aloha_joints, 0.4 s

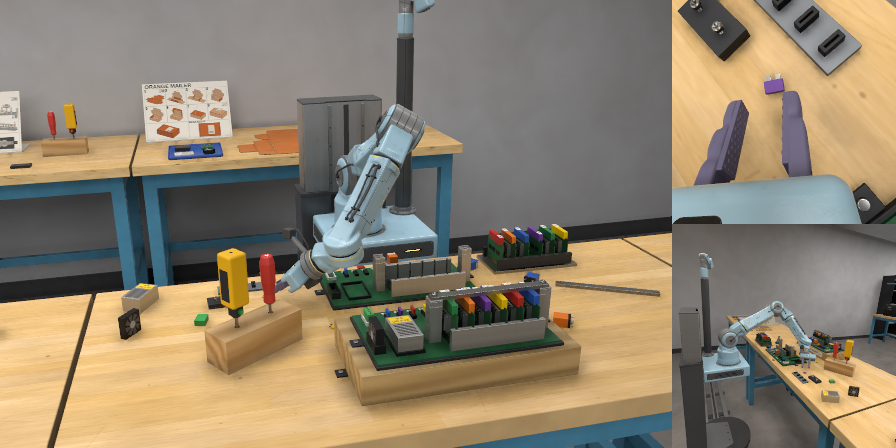R joints -5 56 -37 98 -47 58 -70, 484 -307 37, -44 -68 -58, -84 54 0, 31. Torso joints 518. Base. Camera 1901 -507 686, -92 22 -33, 24 97 -2
[-0.085, 0.982, -0.641, 1.713, -0.814, 1.012, -1.218, 0.43, 0.518, 0.000, 0.000, 0.000]

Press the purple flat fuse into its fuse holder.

[-0.053, 1.016, -0.642, 1.737, -0.816, 0.924, -1.166, 0.43, 0.518, 0.000, 0.000, 0.000]
